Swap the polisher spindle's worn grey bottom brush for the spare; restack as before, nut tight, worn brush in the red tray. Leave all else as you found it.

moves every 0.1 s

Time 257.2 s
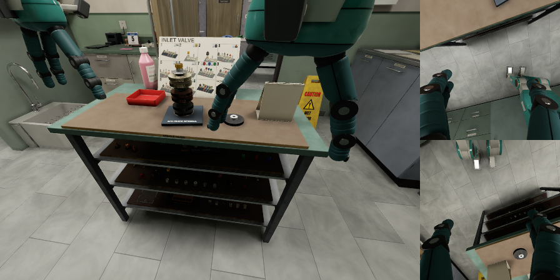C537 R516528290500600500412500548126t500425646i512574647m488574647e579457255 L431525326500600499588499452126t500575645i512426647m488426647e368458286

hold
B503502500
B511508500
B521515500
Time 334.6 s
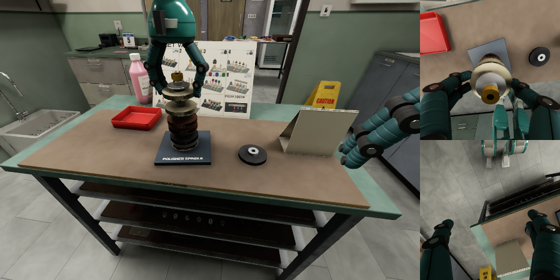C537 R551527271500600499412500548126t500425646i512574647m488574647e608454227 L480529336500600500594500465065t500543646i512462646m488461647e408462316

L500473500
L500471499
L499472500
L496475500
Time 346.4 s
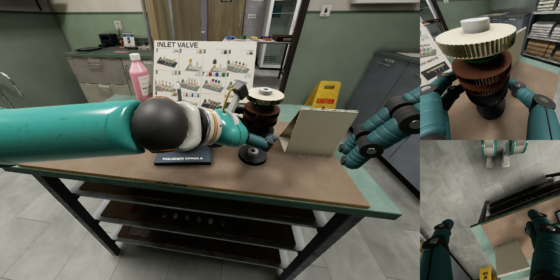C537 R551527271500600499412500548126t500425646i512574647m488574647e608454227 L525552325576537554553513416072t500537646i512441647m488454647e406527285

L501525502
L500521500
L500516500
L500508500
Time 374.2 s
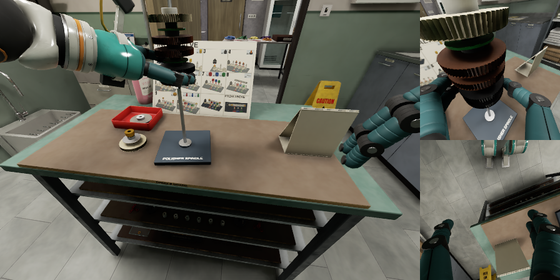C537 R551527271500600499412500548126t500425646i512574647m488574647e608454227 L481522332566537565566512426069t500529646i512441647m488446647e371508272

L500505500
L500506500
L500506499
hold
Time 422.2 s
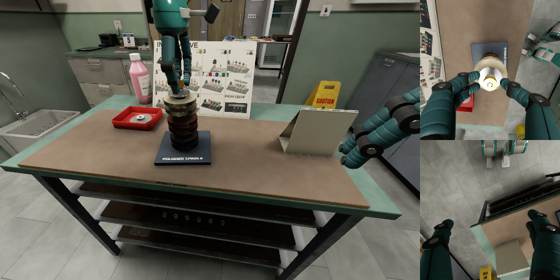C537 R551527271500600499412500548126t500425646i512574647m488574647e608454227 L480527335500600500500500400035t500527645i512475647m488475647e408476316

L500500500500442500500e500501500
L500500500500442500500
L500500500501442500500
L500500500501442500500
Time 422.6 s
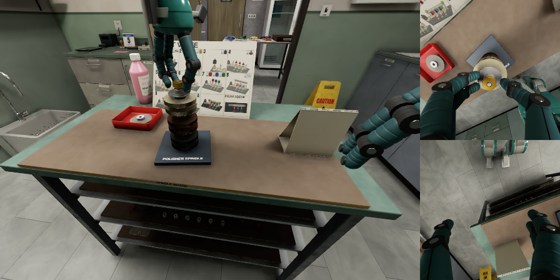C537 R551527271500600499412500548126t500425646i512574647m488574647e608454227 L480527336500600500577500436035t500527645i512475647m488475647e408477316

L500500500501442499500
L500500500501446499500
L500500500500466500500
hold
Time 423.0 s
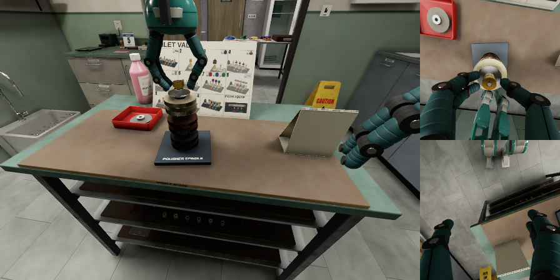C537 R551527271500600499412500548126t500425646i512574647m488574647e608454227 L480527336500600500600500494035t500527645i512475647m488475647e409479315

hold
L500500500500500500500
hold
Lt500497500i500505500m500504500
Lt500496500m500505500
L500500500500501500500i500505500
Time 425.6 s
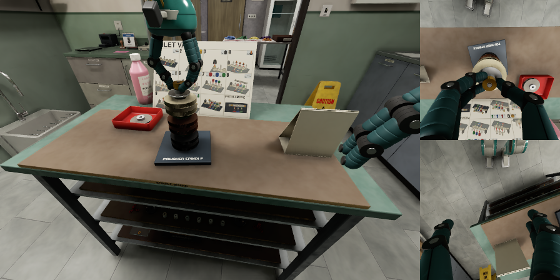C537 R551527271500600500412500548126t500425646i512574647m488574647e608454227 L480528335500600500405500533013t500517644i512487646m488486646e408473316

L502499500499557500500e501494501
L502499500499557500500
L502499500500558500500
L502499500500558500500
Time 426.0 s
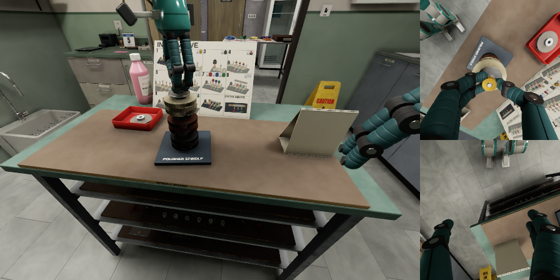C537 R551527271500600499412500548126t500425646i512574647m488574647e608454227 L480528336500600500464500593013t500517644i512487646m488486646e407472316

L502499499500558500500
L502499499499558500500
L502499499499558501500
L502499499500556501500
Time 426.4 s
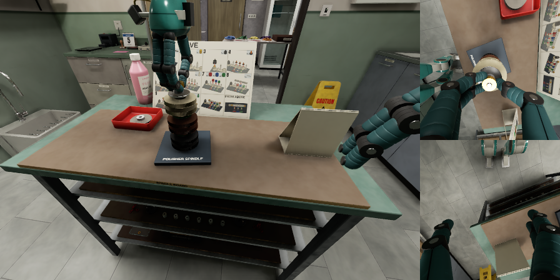C537 R551528271500600499412500548126t500425646i512574647m488574647e608454227 L480528336500600500547500588013t500517644i512487646m488486646e408471316

L501499499500547500500
L501499498500537500500
L501499498500532500500e500495500
L501499499500529500500
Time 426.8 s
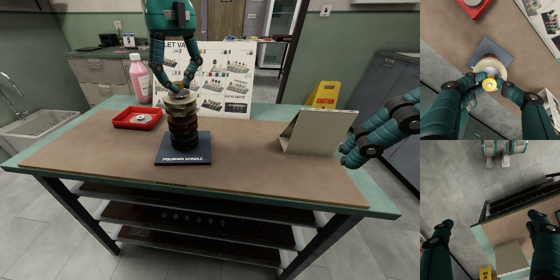C537 R551528271500600499412500548126t500425646i512574647m488574647e608454227 L480528336500600500587500549013t500517644i512487646m488486646e408471316

L501499499500518500500
hold
L500499499500501500500
hold
Lt500478489i500516493m500518492
Lt500492497i500506498m500506498
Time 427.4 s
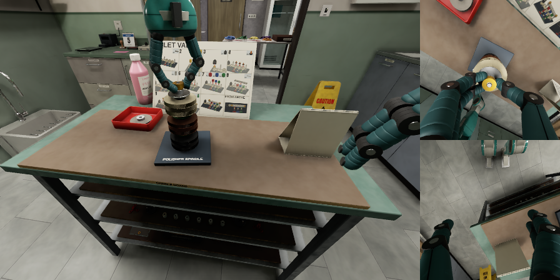C537 R551528271500600499412500548126t500425646i512574647m488574647e608454227 L480528336500600500592500539013t500517644i512487646m488486646e408470316

L500499499500498499500t500501500i500499500m500499500
L500499499500495499500t500502500i500498500m500498500
L501499499500489500500t500503500i500497500m500497500
L501499499500471500500t500503500i500497500m500496500
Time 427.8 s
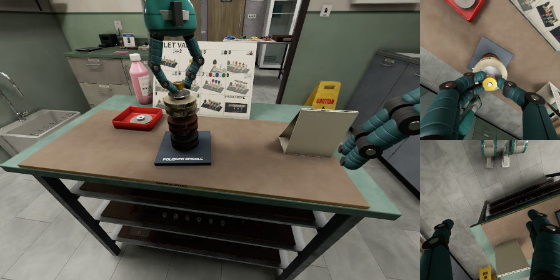C537 R551528271500600499412500548126t500425646i512574647m488574647e608454227 L480528335500600500588500547019t500520645i512484647m488484646e407470316

L500500500500452500500t500508500i500490500m500492500
L499501500500444500500t500505500i500489499
L500500500500442500500i500492499
L500499500501442500500i500497500m500497500
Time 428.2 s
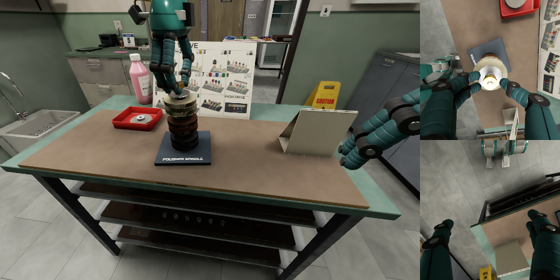C537 R551528271500600499412500548126t500425646i512574647m488574647e608454227 L480528335500600500528500596033t500526645i512474646m488476646e408472316

L500500500501442500500e499499500
L500500500501443499500t500501501i500501501
L500500500500442499500
L500500500500442500500
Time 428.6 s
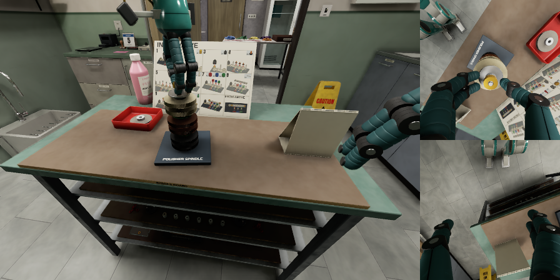C537 R551528271500600499412500548126t500425646i512574647m488574647e608454227 L480528335500600500444500583035t500526646i512474647m488475646e407472316

L500500500500442500500
L500500500501442500500
L500500500501443500500
L500500500501443499500e499500500
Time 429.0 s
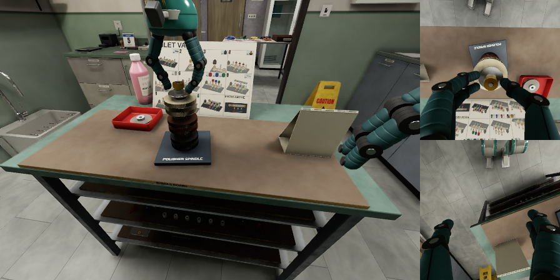C537 R551528271500600499412500548126t500425646i512574647m488574647e608454227 L480528335500600500400500509035t500527646i512475647m488475646e408474316

L500500500500442499500
L500499500500442500500
L500499501501441500500
L500500500501441499500
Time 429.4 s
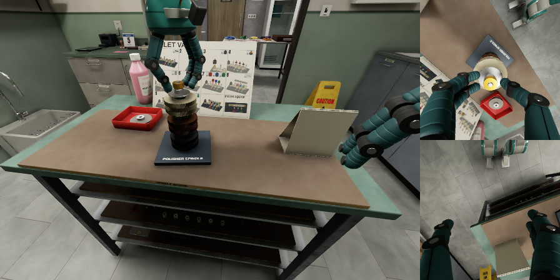C537 R551527271500600500412500548126t500425646i512574647m488574647e608454227 L480527336500600500429500429035t500527646i512475647m488475646e408474316

L500501499500442499500
L500500500500442500500
L500500500501442500500e501500500
L500500500501442500500
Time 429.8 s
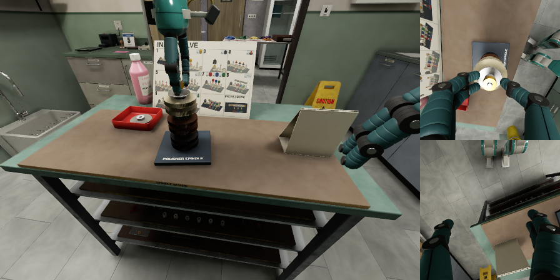C537 R551527271500600499412500548126t500425646i512574647m488574647e608454227 L480528335500600500510500401035t500527646i512475647m488475646e408476316

L500500500501442499500
L500501500500442499500
L500500500500442500500
L500500500501442500500
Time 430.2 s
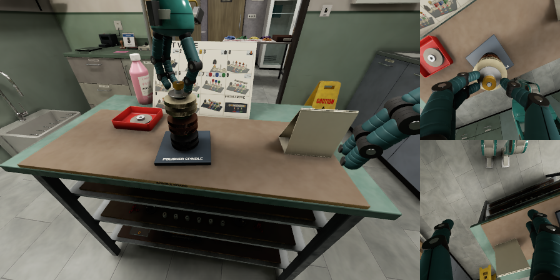C537 R551528271500600499412500548126t500425646i512574647m488574647e608454227 L480528335500600500584500445035t500527646i512475647m488475646e408478315

L500499500501447500500
L500500500500467500500e500499500
L500500500500488500500
hold
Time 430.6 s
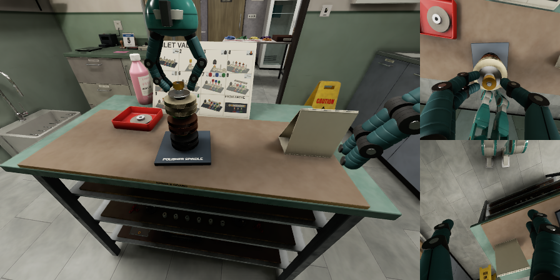C537 R551528271500600500412500548126t500425646i512574647m488574647e608454227 L480528335500600500600500494035t500527646i512475647m488475646e409478315

hold
L500500500500501500500t500495500i500505500m500503501
Lt500494500m500504501
L500500500500501500500t500494500i500506500m500505500
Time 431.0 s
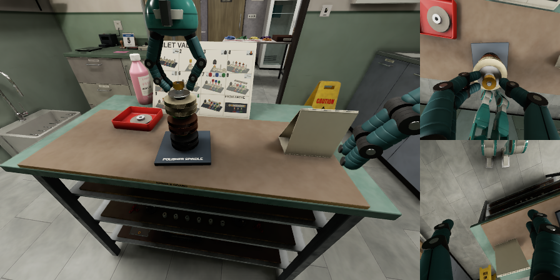C537 R551528271500600499412500548126t500425646i512574647m488574647e608454227 L480528335500600500600500493029t500523646i512478647m488477647e408478315

L500500500500503500500t500494500i500506500m500506500
L500500500500506500500t500494500i500506500m500506500
L500500500500512500500t500494500i500506500m500506500
L500500500500531500500t500499500i500506500m500506500
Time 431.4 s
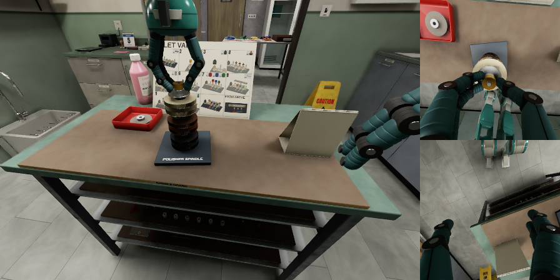C537 R551528271500600499412500548126t500425646i512574647m488574647e608454227 L480528335500600500598500483018t500518646i512483647m488483647e408478315

L500500500499548500500t500500499i500501499m500503499
L500500500499556501500t500486494i500510496m500509496
L500500500500556500500t500475488i500517492m500516492
L500500500500549500500t500475488i500517493m500516493
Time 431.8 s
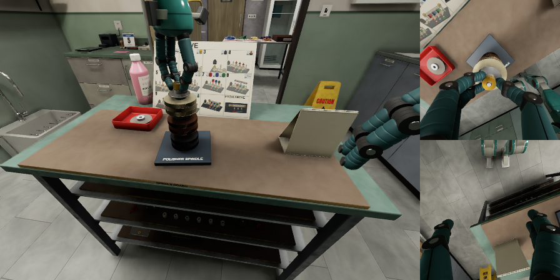C537 R551528271500600499412500548126t500425646i512574647m488574647e608454227 L480528335500600500557500418015t500517645i512485646m488485646e408477315

L500500501500542500500t500475488i500518493m500517493
L501499502500538500500t500473486i500520491m500519492
L501499502500537500500t500471484i500523490m500521491
L501499502500537500500t500469483i500524489m500522490
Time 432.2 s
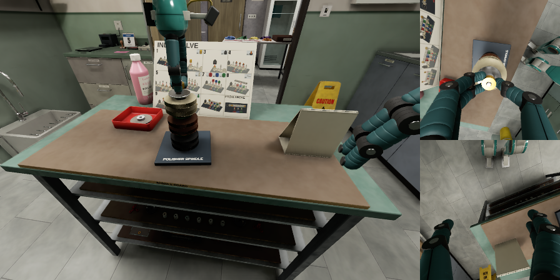C537 R551528271500600500412500548126t500425646i512574647m488574647e608454227 L480528335500600500501500400013t500516645i512485646m488486646e408476316

L501499501500538500500e500494501
L502499501500538500500i500523489
L502499501499538500500
L502499501499537500500
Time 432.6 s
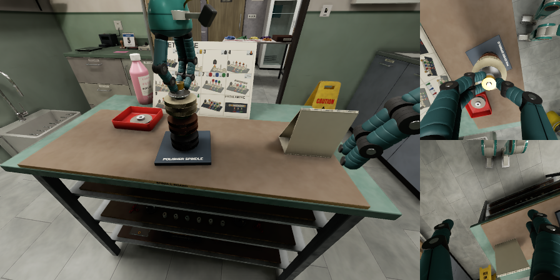C537 R551528271500600499412500548126t500425646i512574647m488574647e608454227 L480528335500600500447500415013t500516645i512485646m488486646e408475316

L502499501500537500500
L502499501500538500500
L503499500500537500500
L503499500499528500500
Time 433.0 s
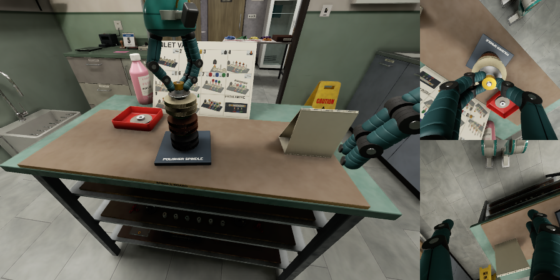C537 R551528271500600500412500548126t500425646i512574647m488574647e608454227 L480528336499600500410500456013t500516645i512485646m488487646e408474316

L503499500499518499500
L503499499500514499500
L501500500500497500500i500524489m500518491
hold
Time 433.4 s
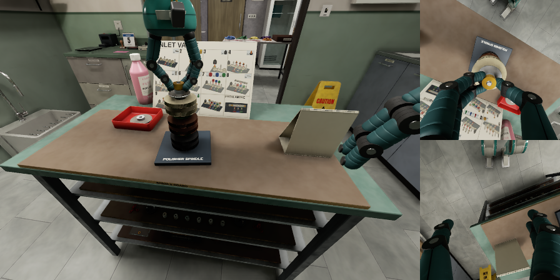C537 R551528271500600499412500548126t500425646i512574647m488574647e608454227 L480528336500600500405500469013t500516645i512485646m488488646e408474316

L501500499
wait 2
Lt500479490i500517493m500513495
Lt500495498i500504499m500503499
L501500500500501500500t500501500i500499500m500499500
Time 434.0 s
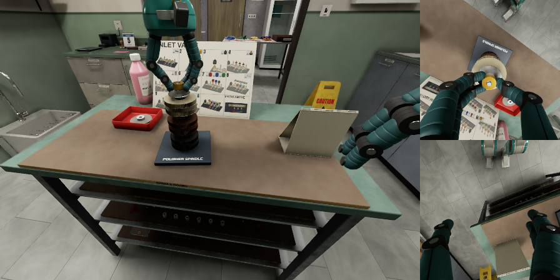C537 R551528271500600499412500548126t500425646i512574647m488574647e608454227 L480528336500600500406500466015t500517645i512484647m488487646e407474316

L501498500t500502500i500498500m500498500
L501490499t500503500i500497500m500497500
L500480499t500504500i500495500m500494500
L498472497t500514500i500487500m500484500
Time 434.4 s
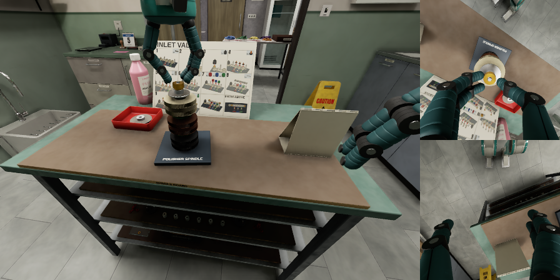C537 R551528271500600499412500548126t500425646i512574647m488574647e608454227 L480522335500600500406500467023t500521646i512480647m488482646e408472316

L496470492t500521500i500480500m500477500
L491472481t500521500i500479500m500477500
L486475470
L482481463m500492500
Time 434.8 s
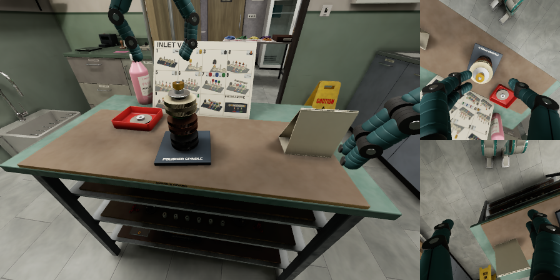C537 R551528271500600499412500548126t500425646i512574647m488574647e608454227 L475510326500600500406500467067t500543646i512459647m488459646e403466315

L482485461
L485489468
L490492478
L495496489
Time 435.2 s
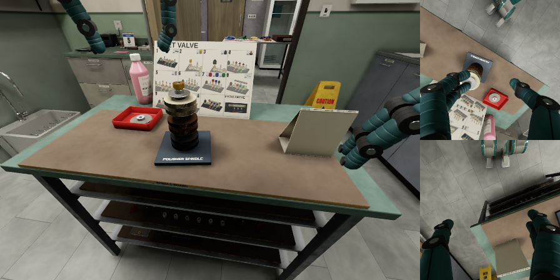C537 R551528271500600499412500548126t500425646i512574647m488574647e608454227 L469506313500600500406500467069t500544646i512458647m488458647e396462311

hold
hold
hold
hold
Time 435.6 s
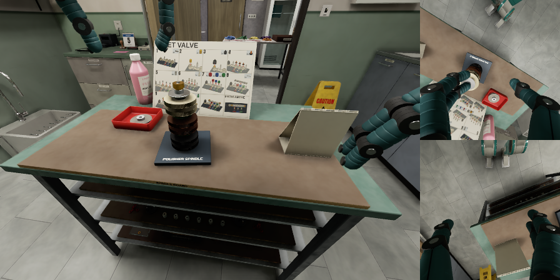C537 R551528271500600499412500548126t500425646i512574647m488574647e608454227 L469506313500600500406500467069t500544646i512458647m488457647e395461311

hold
hold
hold
hold
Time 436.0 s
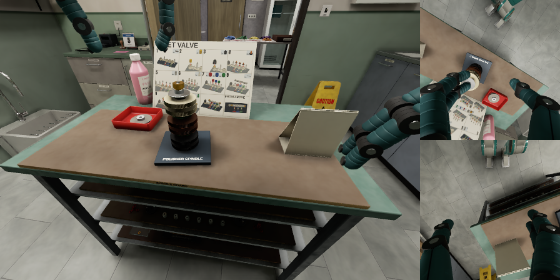C537 R551528271500600499412500548126t500425646i512574647m488574647e608454227 L469506313500600500406500467069t500544646i512458647m488457647e395461311

hold
hold
hold
hold
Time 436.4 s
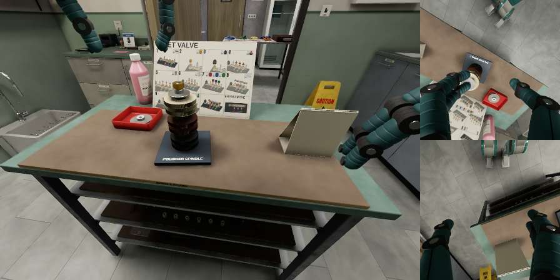C537 R551528271500600499412500548126t500425646i512574647m488574647e608454227 L469506313500600500406500467069t500544646i512458647m488457647e395461311

done
